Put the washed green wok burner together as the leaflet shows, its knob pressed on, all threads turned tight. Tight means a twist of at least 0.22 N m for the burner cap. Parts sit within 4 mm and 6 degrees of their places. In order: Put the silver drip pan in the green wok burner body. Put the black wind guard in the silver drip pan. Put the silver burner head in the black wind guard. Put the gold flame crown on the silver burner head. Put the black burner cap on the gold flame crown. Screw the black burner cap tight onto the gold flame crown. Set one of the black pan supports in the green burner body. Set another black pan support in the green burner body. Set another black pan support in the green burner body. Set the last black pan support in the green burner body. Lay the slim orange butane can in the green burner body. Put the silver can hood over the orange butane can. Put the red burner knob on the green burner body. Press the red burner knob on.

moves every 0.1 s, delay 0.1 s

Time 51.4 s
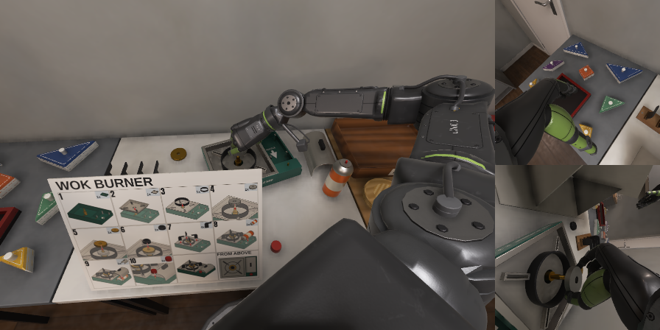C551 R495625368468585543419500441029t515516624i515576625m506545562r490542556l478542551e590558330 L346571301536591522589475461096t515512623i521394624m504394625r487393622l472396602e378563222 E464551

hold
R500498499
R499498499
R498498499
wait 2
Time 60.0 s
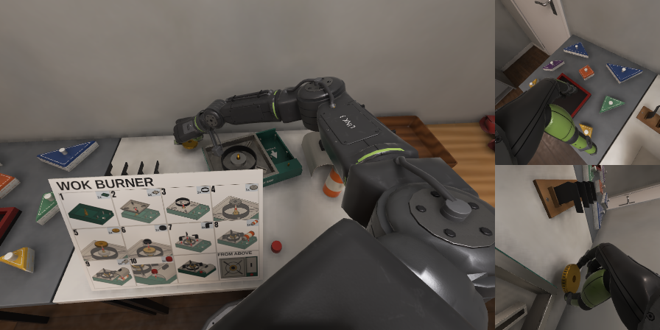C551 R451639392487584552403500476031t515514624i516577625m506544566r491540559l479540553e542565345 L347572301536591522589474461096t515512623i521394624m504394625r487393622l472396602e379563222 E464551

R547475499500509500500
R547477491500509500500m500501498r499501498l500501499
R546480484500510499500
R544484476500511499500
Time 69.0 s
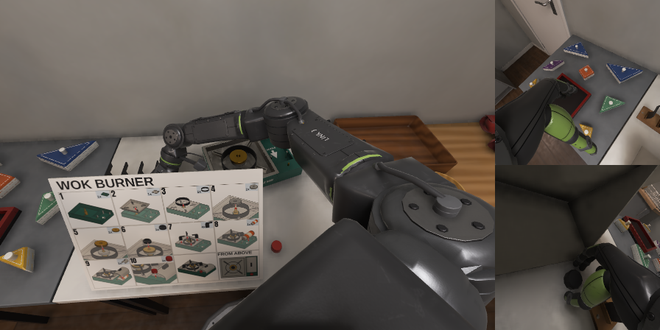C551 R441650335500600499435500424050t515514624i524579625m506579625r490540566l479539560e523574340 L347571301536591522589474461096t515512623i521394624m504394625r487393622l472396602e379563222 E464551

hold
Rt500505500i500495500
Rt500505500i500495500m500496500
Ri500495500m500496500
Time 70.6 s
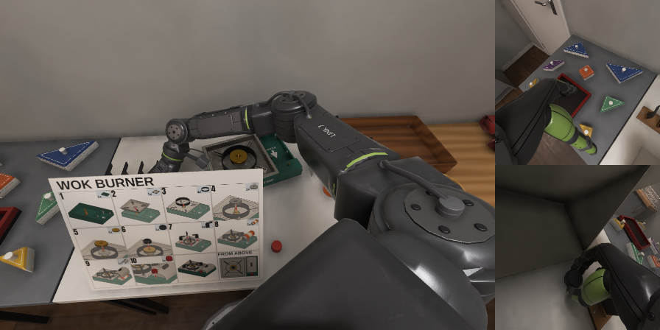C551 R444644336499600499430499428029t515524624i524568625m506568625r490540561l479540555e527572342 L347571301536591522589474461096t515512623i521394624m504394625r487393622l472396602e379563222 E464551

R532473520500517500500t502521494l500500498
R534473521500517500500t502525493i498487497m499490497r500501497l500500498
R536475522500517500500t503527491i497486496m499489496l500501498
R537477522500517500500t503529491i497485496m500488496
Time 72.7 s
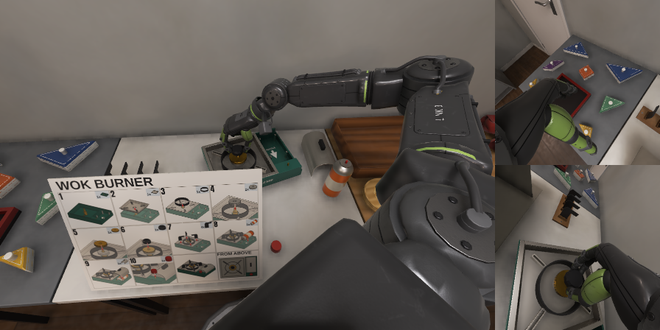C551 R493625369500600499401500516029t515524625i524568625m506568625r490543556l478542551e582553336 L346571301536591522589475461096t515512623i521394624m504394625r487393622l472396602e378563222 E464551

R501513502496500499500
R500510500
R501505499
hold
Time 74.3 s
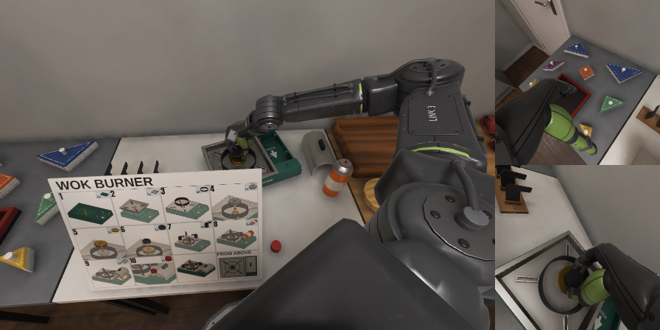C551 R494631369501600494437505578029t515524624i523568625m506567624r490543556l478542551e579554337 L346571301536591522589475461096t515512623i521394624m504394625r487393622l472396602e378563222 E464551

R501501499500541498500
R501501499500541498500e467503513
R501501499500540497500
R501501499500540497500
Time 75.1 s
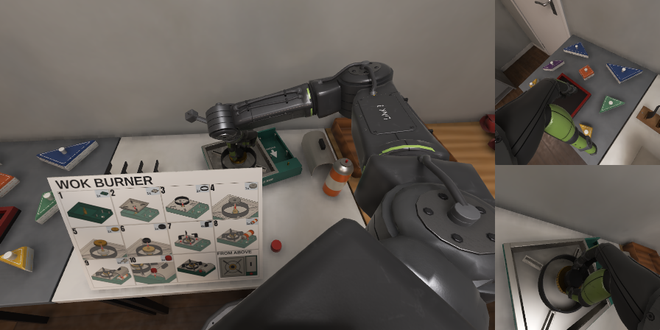C551 R494630369500600495549504587028t515524625i523567625m506567624r490543556l478542551e555559345 L346571302536591522589475461096t515512623i521394624m504394625r487393622l472396602e378563223 E464551

R501501499500522499500
R502501499500508499500
hold
hold
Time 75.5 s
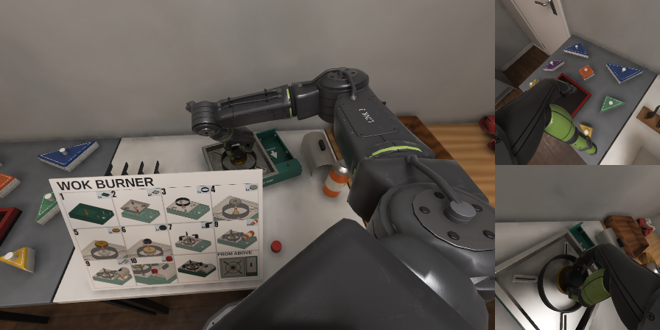C551 R494631369500600496575502566028t515524624i523568625m506567624r490543556l478542551e548562345 L347572301536591522589474461096t515512623i521394624m504394625r487393622l472396602e379563222 E464551

Rt502522494i499489497m500492498
Rt500506499i500497500m500498500
Rt500499500i500501500m500501500
Rt500497500i499503500m500503500
Rt500495500i499505500m500505500
Rt500491500i500511500m500511500r500500503l500499501
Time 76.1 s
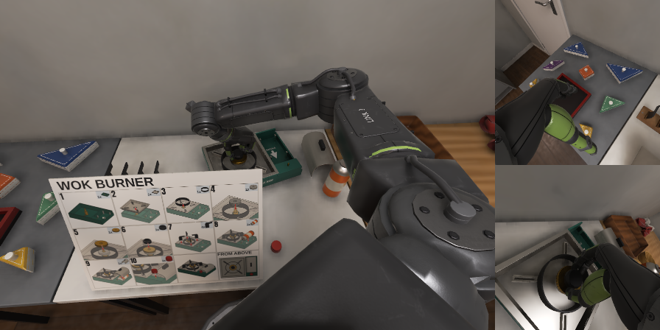C551 R494631369501600496575502566033t515521625i524570625m506568625r490543556l478542551e548562345 L346572301536591522589475461096t515512623i521394624m504394625r487393622l472396602e379563222 E464551

Rt500493500i500512500m500508500r500499504l501498505
Rt500497500r500498507l500498504
Ri500501500l501499506
Rt500501500i501497500r500500503
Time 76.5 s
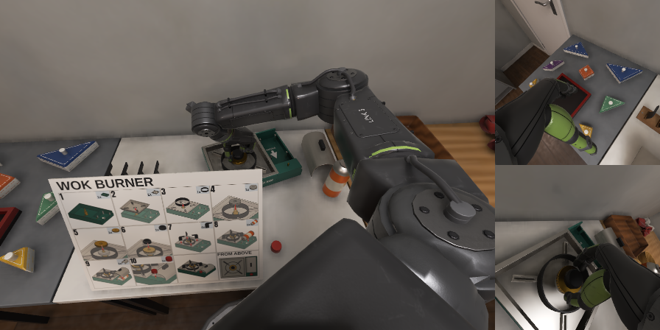C551 R494632369501600496575502566051t515514625i523581625m506578625r490542560l478540554e548562345 L347572301536591522589475461096t515512623i521394624m504394625r487393622l472396602e379563222 E464551

R500499500500496501500r500500502l501500504
R500499500500478501500i500498500r500500502l500500502
R501498499501460501500
R502498499501452502500r500499501e536487496
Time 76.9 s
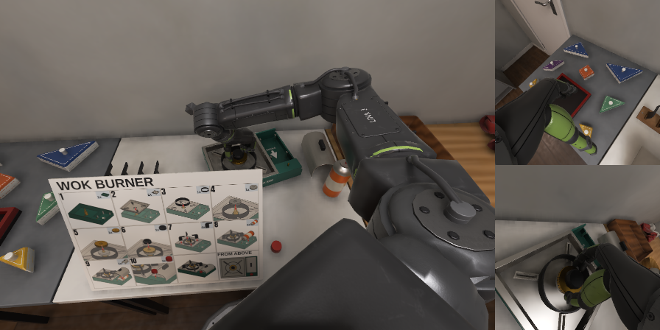C551 R494632369501600495565503576049t515515625i524579625m506578625r490541565l479539559e551562345 L347572301536591522589474461096t515512623i521394624m504394625r487393622l472396602e379563222 E464551

R501499499501451502500r500499501
R501499498501451502500
R501498499501451502500
R501499500501451501500e536493486
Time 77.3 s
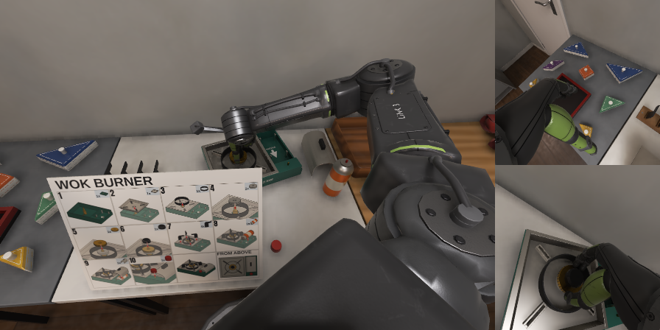C551 R494631369501600497498503600048t515515625i524578625m506578625r490540566l478539559e568557342 L347571301536591522589475461096t515512623i521394624m504394625r487393622l472396602e378563222 E464551

R501499500501452501500
R500498499500457501500
R501499499500462501500e510488496
R500499500501467502500
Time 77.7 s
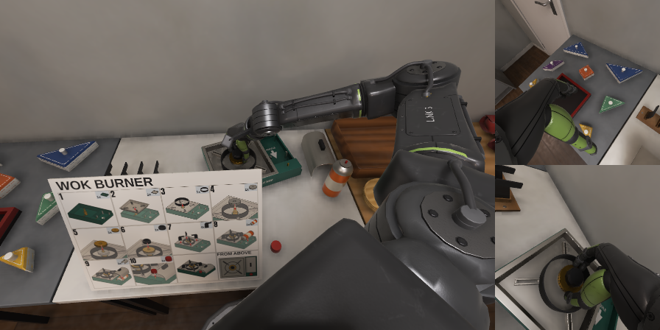C551 R494631368502600498434503575048t515515625i524578625m506578625r490540566l478539559e580554337 L346571301536591522589475461096t515512623i521394624m504394625r487393622l472396602e378563222 E464551

R501498501501471502500
R501499500500474501500
R500498500501475500500
R500499499501474500500
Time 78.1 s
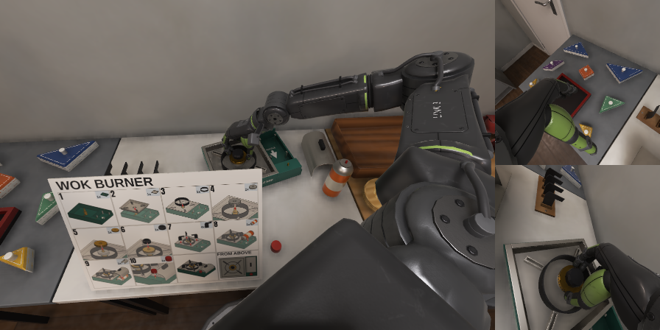C551 R494631369500600498408501539048t515515625i524578625m506578625r490540566l478539559e581551336 L346571301536591522589475461096t515512623i521394624m504394625r487393622l472396602e378563222 E464551

R501499499501471500500e493515502
R500499499501467500500e490521504
R500499498501463500500
R500499498500457500500
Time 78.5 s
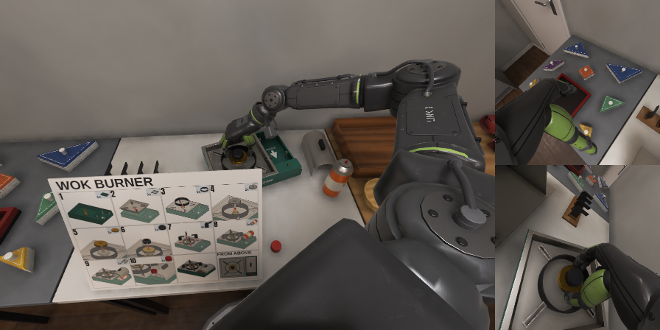C551 R494631369501600500400501497048t515515625i524578625m506578625r490540566l478539559e579556338 L346571301536591522589475461096t515512623i521394624m504394625r487393622l472396602e378563222 E464551

R500499499501452500500
R500499499501450501500
R500498499501456500500
R501498498500475499500
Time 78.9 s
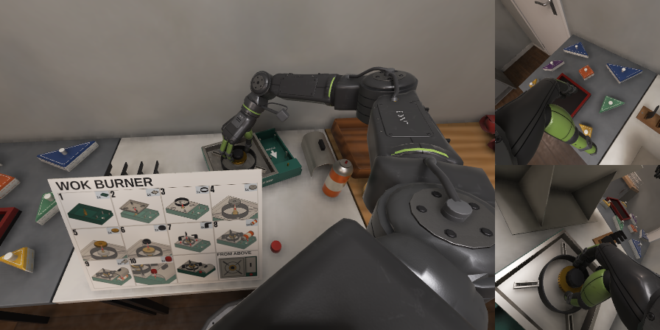C551 R494631369499600500425499434048t515515625i524578625m506578625r490540566l478539559e565561342 L346571301536591522589475461096t515512623i521394624m504394625r487393622l472396602e378563222 E464551

hold
R502499499
Rt500505500i500495500m500496501
hold
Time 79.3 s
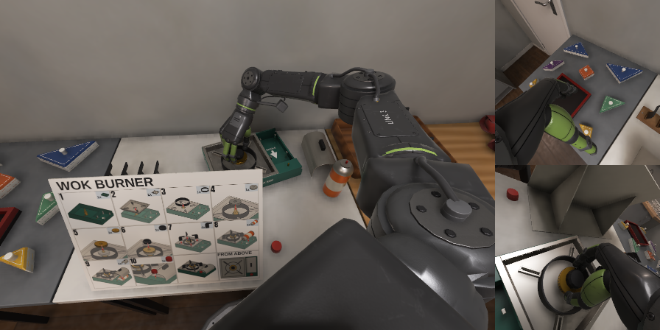C551 R494631369500600500441500419048t515515625i524578625m506578625r490540566l478539559e559562344 L347571301536591522589475461096t515512623i521394624m504394625r487393622l472396602e379563222 E464551

Rt500505500i500495500m500495500
Rt500505500i500495500m500494500
Rt500505500i500495500m500494500
Rt500505500i500495500m500499500
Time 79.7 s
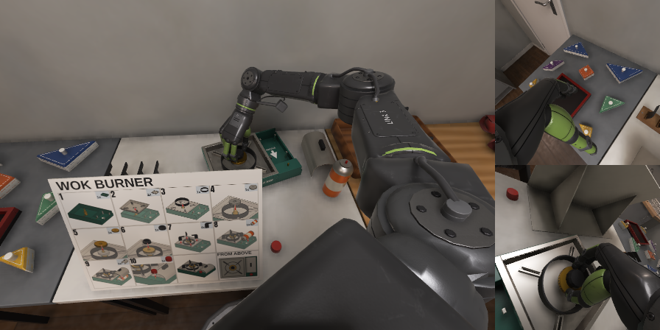C551 R494631369500600500441500419037t515520625i523572625m506573626r490540566l478539559e559562344 L347572301536591522589475461096t515512623i521394624m504394625r487393622l472396602e379563222 E464551

Rt500505500i500501500m500501499
Rt500507498i500496499m500495498
Rt501517495i499490497m500488496r500500497l501500498
Rt502520494i499487497m500486496
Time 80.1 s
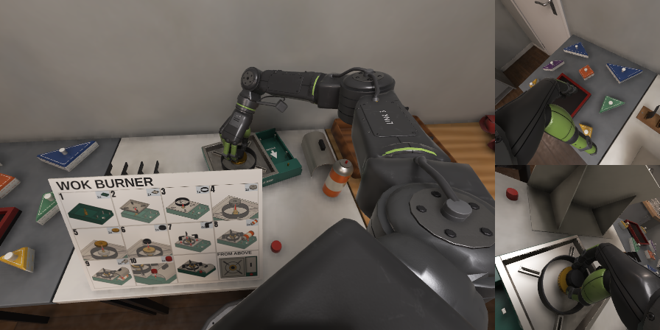C551 R494631369500600500441500419031t515525624i524571625m506572625r490540566l478539559e559562344 L347571301536591522589475461096t515512623i521394624m504394625r487393622l472396602e378563222 E464551

R501499499500505501500t502521494i498487497m500486496r500500497l501500497
R501499499501521501500t502524492i498486496m499485495r500500497
R501499499501536500500t503526491i498486496l500500498e532493492
R501499500500542500500t503528491i498485496m499485495r500500497l500500498
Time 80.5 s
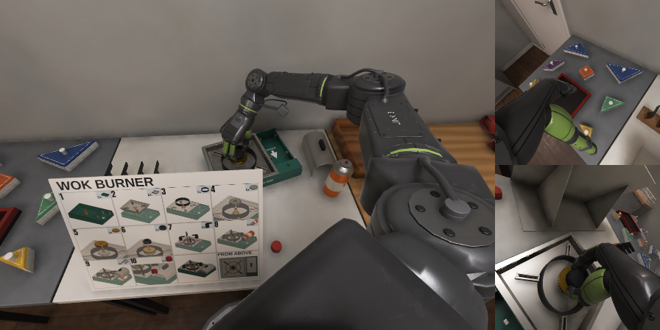C551 R494631369500600501426500433029t515526624i524569625m506570625r490540562l479540556e564562343 L347572301536591522589474461096t515512623i521394624m504394625r487393622l472396602e379563222 E464551

R501499500500543501500r500500497l500500498
R501499500500543501500l500501498
R501499500500542500500r500501497l500501498e520484492
R501499500500536500500
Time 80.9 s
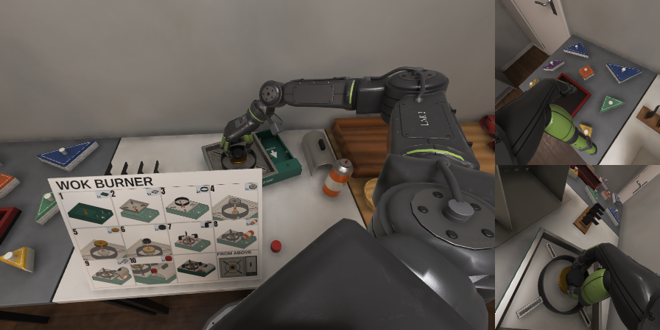C551 R494631369500600500400501491028t515526624i524569625m505570625r490540559l479540553e577559338 L346571301536591522589475461096t515512623i521394624m504394625r487393622l472396602e378563222 E464551

R501499500500530501500l500501498
R501498500500528501500
R501498500500527500500t503527490r500501499e501493500
R501499499500527500500
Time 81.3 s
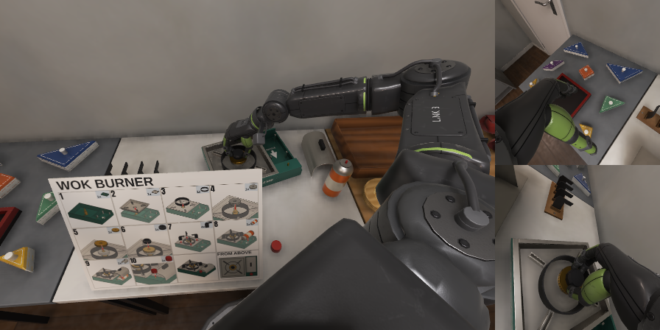C551 R494631369500600500407500535028t515526624i524570625m505570625r490541557l478541551e582554336 L346571301536591522589474461096t515512623i521394624m504394625r487393622l472396602e378563222 E464551

R501499499500529500500
R501499500500532500500i497484495r499502499
R501498500500536500500
R501498500500540500500
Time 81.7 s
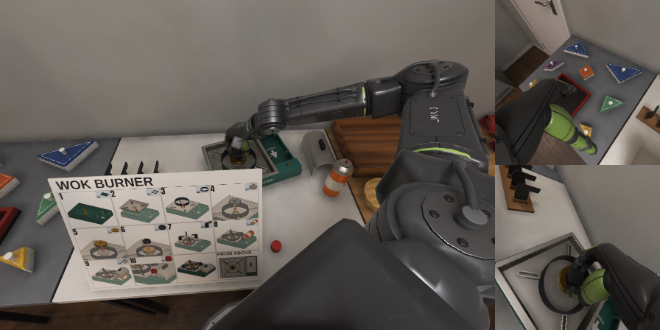C551 R494631369501600500431501573028t516526624i524570625m505570625r490542556l478541551e582554336 L346571301536591522589475461096t515512623i521394624m504394625r487393622l472396602e378563222 E464551

R501498500500543500500e474506512
R501498501500543500500
R501498501500543500500
R501498500500543500500e461507512
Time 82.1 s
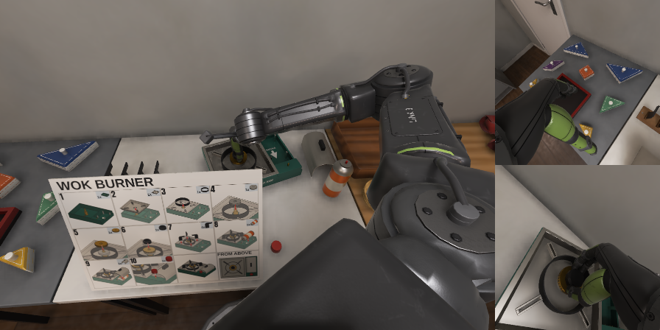C551 R494632369500600500487500599028t516525624i523569625m505569625r490543556l478541551e572558340 L347572301536591522589475461096t515512623i521394624m504394625r487393622l472396602e379563222 E464551

R502498500500544500500
R502498500500543500500
R502498500500543500500
R502498500500542500500e466508503
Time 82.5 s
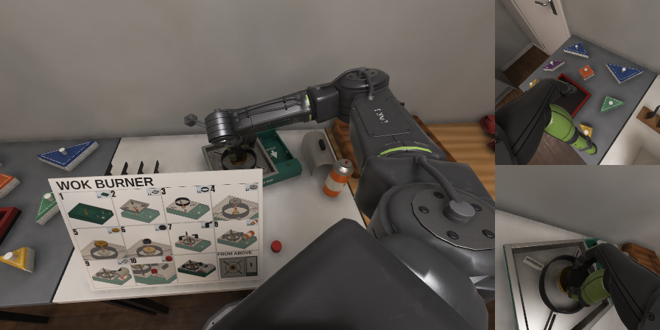C551 R494631369500600500549500587028t516525624i523569625m505568625r490543556l478541551e557562344 L347571301536591522589475461096t515512623i521394624m504394625r487393622l472396602e379563222 E464551

R502498500500529500500
hold
hold
R502498499500500500500
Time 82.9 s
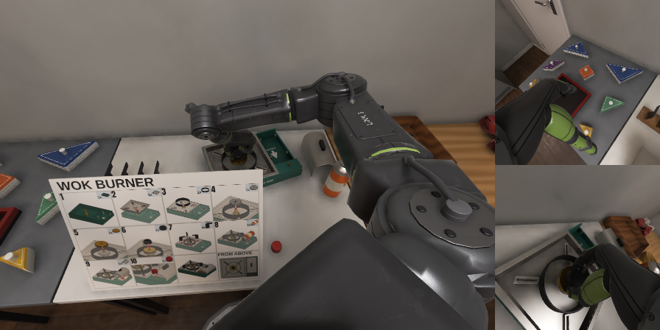C551 R494632369500600500576500566028t515525624i523569625m505568625r490543556l478541551e548564345 L347572301536591522589474461096t515512623i521394624m504394625r487393622l472396602e379563222 E464551

Rt501524492i499487497m501489496
Rt500510498i499495499m501495499
Rt500499500i500501500m500501500
Rt500497500i499503500m499503500
Rt500496500i500505500m499505500
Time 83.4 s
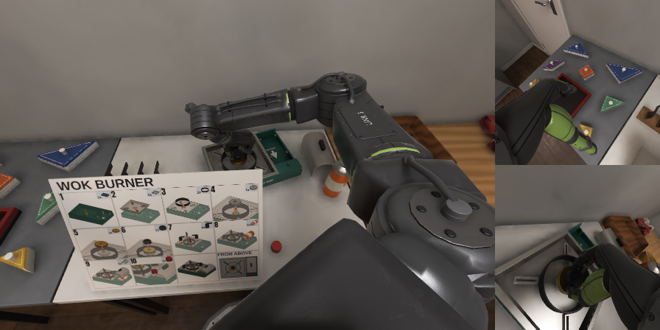C551 R494631369500600500576500565031t516523624i524569625m506569626r490543556l478541551e548564345 L347572301536591522589475461096t515512623i521394624m504394625r487393622l472396602e379563222 E464551

Rt499491500i500510500m500509500r500498504l500499502
R501499500i500506500m501507500r500499504l501498505
Rt500495500r500498507l500499504
Rt500499500
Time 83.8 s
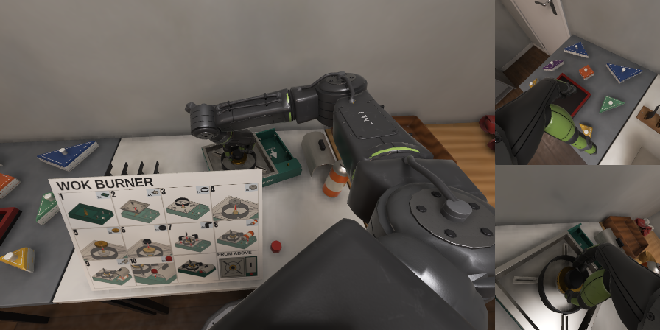C551 R494631369500600500576500565047t515516624i523578625m505577626r490541559l478540553e548564345 L347572301536591522589475461096t515512623i521394624m504394625r487393622l472396602e379563222 E464551

Rt500501500r500500503l500500502
R501499499500499500500r500500502
R501499499500483500500r500500502l501500502
R501499499500463500500r500500502
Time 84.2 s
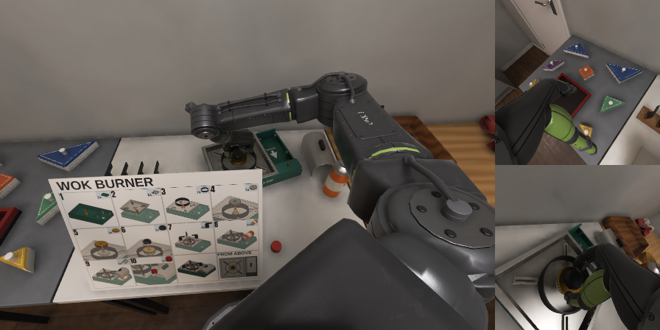C551 R494631369500600500575500566048t515515624i523578625m506578626r490541564l478540557e548564345 L347572301536591522589475461096t515512623i521394624m504394625r487393622l472396602e379563222 E464551

R501499499500453500500r500500502l501500502
R502498499501451500500e538487494
R501498499501451500500
R501498499500451500500l500499501
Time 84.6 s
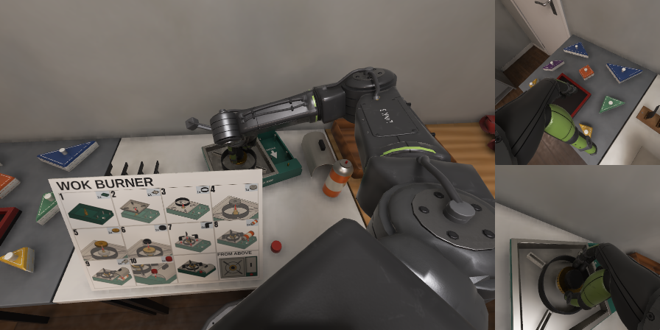C551 R494631369501600500522500598048t515515624i523578625m506578626r490541566l479540559e562560343 L347571301536591522589475461096t515512623i521394624m504394625r487393622l472396602e378563222 E464551

R501499499500451500500
R501498499500451501500e533491486
R501498499500455501500
R501498499500460501500e513488494
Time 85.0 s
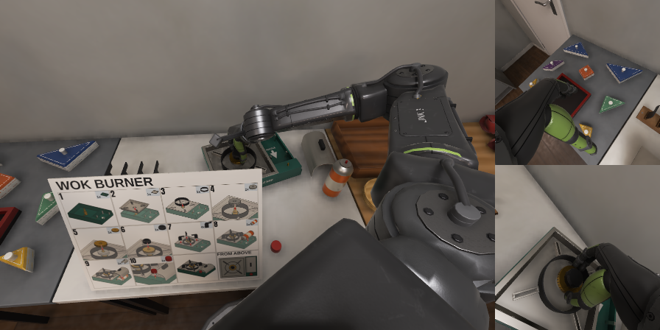C551 R494631369501600500450501587048t515515624i523578625m506578626r490541566l478539560e578556338 L346571301536591522589475461096t515512623i521394624m504394625r487393622l472396602e378563222 E464551

R501499500500465500500
R500498501501470500500
R500499500501473500500
R501498500500474500500
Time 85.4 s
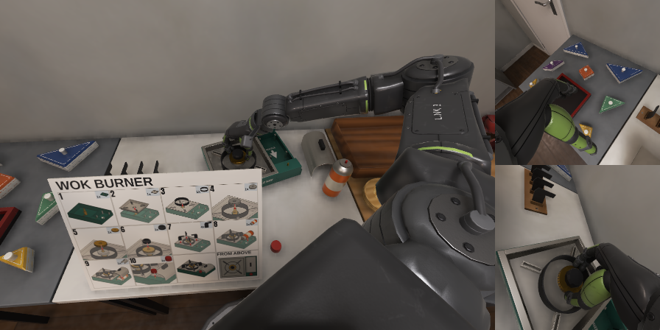C551 R494631369501600500413501549048t515515624i523578625m506578626r490541566l478539560e582552336 L346571301536591522589475461096t515512623i521394624m504394625r487393622l472396602e378563222 E464551

R501498500500474500500
R500498499501472500500
R500499498500468500500e492519503
R500499498500464500500
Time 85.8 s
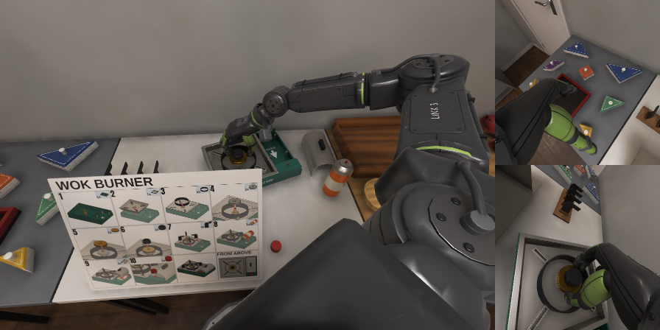C551 R494631369500600501401500511048t515515624i523578625m506578626r490541566l478539560e580552337 L346571301536591522589475461096t515512623i521394624m504394625r487393622l472396602e378563222 E464551

R501500498500459500500
R500498499500453500500
R500499499500450500500
R500498499501454500500
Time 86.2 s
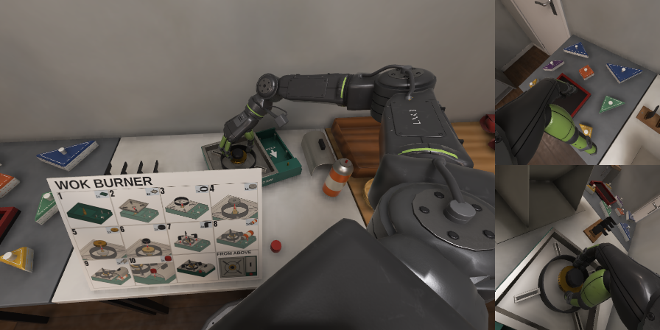C551 R494630369500600500412500453048t515515624i523578625m506578626r490541566l478539560e571559341 L346571301536591522589475461096t515512623i521394624m504394625r487393622l472396602e378563222 E464551

R500498499501471500500
hold
hold
R502499499500500499500t500505500i500495500m501495500
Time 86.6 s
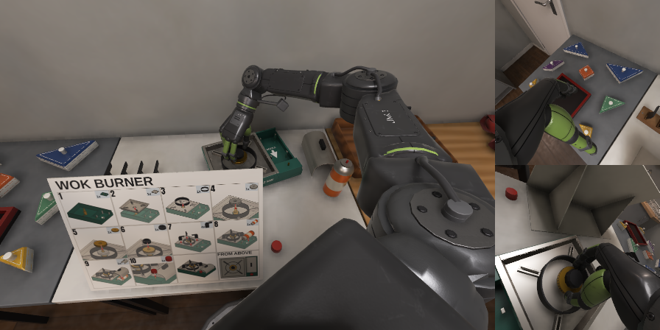C551 R494630369499600500441499419048t515515624i523578625m506578626r490541566l478539560e560562343 L347571301536591522589474461096t515512623i521394624m504394625r487393622l472396602e379563222 E464551

hold
R500499499500500500500t500505500i500495500m500495500
Rt500504500i500495500m500494500
Rt500504500i500496500m500494500
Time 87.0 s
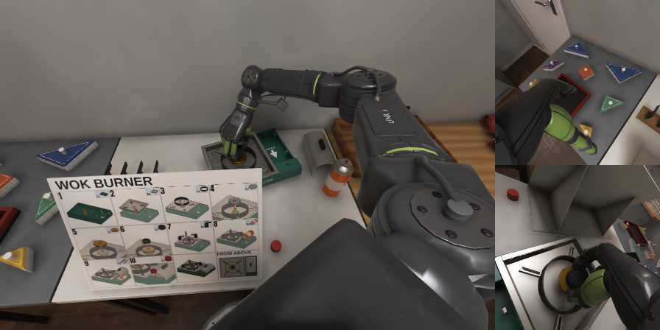C551 R494630369500600500441500419040t515519624i523574625m507574626r490541566l478539560e559562344 L346571301536591522589475461096t515512623i521394624m504394625r487393622l472396602e378563222 E464551

Rt500504500i500495500m500499500
Rt500504500i500501500
Rt500505499i500498499m500495498
Rt501515496i499492498m500489496r500500497l501501498
Rt502525492i499485496m499484494
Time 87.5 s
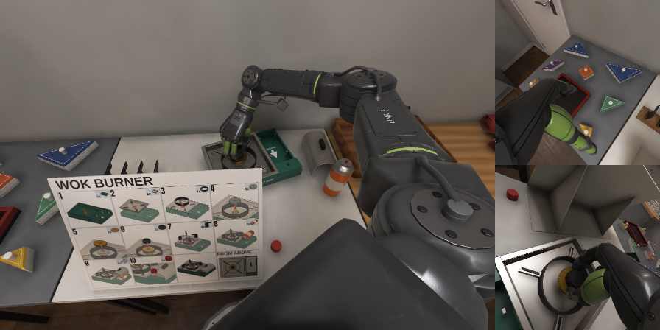C551 R494630369499600500441499419033t515523625i524571626m506572626r490541566l478539560e560562344 L347571301536591522589475461096t515512623i521394624m504394625r487393622l472396602e378563222 E464551

R501498499500503500500t502527491i498485496m499483494r500500497l501501497
R501498500500518500500t502527491i498485496m499483494r500500497
R501498500501534500500r500500497l500500498e530494492
R501498500501542501500r500500497l500500498
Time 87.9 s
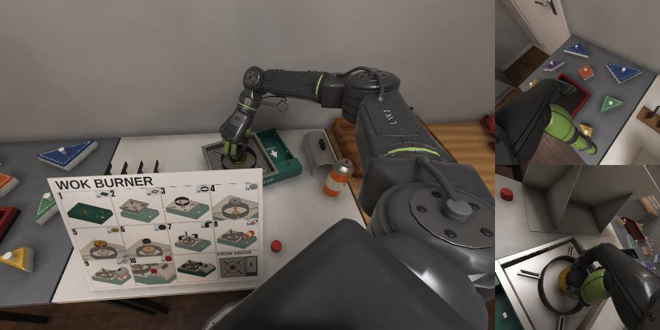C551 R494630369500600499433499426028t515526624i524568625m506570625r490541563l479540557e563562343 L347571301536591522589474461096t515512623i521394624m504394625r487393622l472396602e379563222 E464551

R501498500500543501500r500500497l500500498
R501498501500543500500e528490489
R501498501501543500500r500501497l500501498
R501497501501538501500e515485494
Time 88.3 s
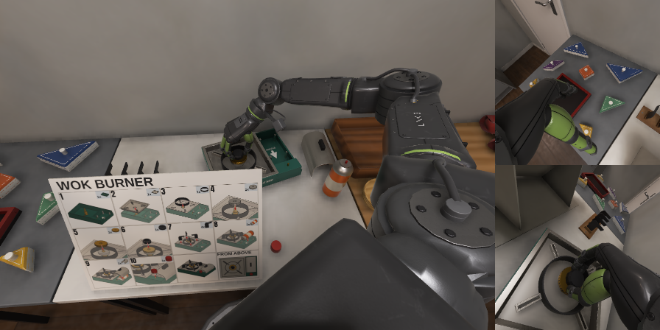C551 R494631369500600500402500479028t516526624i524568625m506570625r490540559l479540554e577559338 L346571301536591522589475461096t515512623i521394624m504394625r487393622l472396602e378563222 E464551

R501497501500532501500
R502497501500529500500r500501498l500501498
R502497501500528500500
R502497500500528500500e500496500
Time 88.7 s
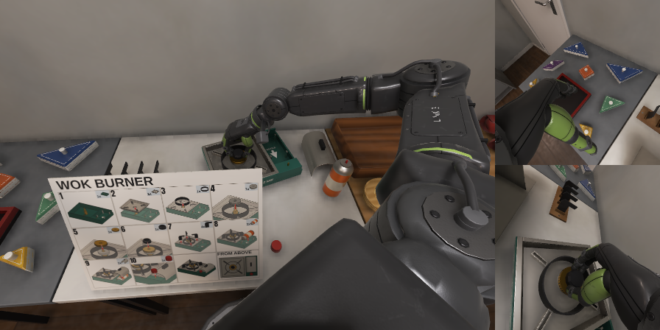C551 R494631369500600500404500529028t516526624i524568625m506570625r490542557l478541552e582554336 L346571301536591522589474461096t515512623i521394624m504394625r487393622l472396602e379563222 E464551

R502497500501530500500
R502497501501532500500
R502497501500536500500
R502497501500540500500
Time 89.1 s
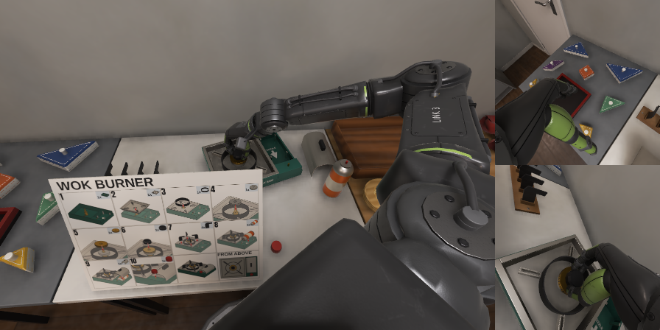C551 R494631368500600500425500567028t516526624i524568625m506570625r490542556l478542551e582554336 L347572301536591522589474461096t515512623i521394624m504394625r487393622l472396602e379563222 E464551

R501497501500543500500t500527490r500501500e475507512
R501497501500544500500
R502497500501544499500
R502497500500543499500e463507512
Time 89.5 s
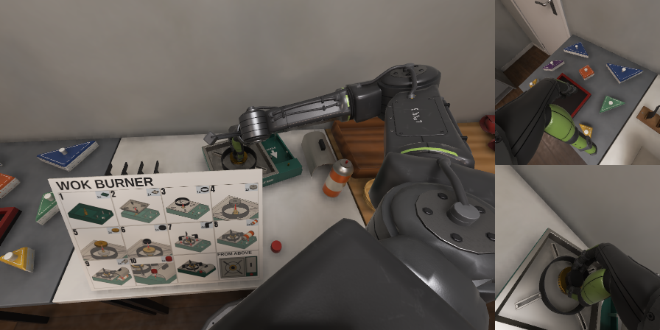C551 R494631369500600500478500598028t516525624i524568625m506569625r490543556l478542551e573558340 L347571301536591522589475461096t515512623i521394624m504394625r487393622l472396602e379563222 E464551

R502497500500543500500
R502497500500543500500e462506508
R502497499499543500500t499528490i498488496m500486495
R502497499499542500500
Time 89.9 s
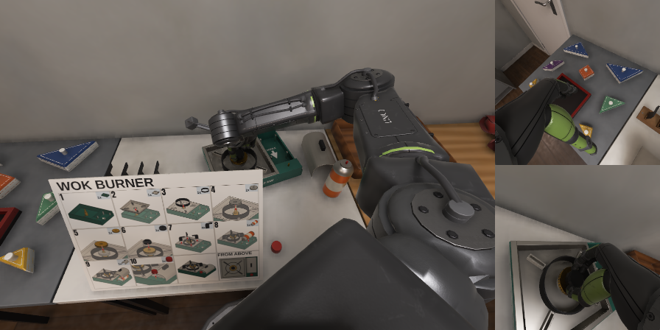C551 R494631369500600500541500591028t516525624i524567625m506569625r490543556l478542551e558562344 L347572301536591522589474461096t515512623i521394624m504394625r487393622l472396602e379564221 E464551

R502497499500530500500
hold
R502497498500502500500
hold
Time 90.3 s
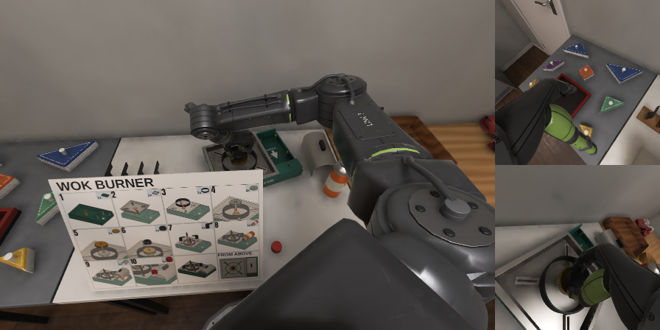C551 R494631369501600500575499566028t514525624i523567625m507569625r490543556l478542551e549565344 L347572301536591522589474461096t515512623i521394624m504394625r487393622l472396602e379563221 E464551

Rt501526492i499489497m499487496
Rt500512497i499495499m500494498
Rt500499500i500501500m500501500
Rt500497500i500503500m500502500
Rt500496500i500504500m500504500
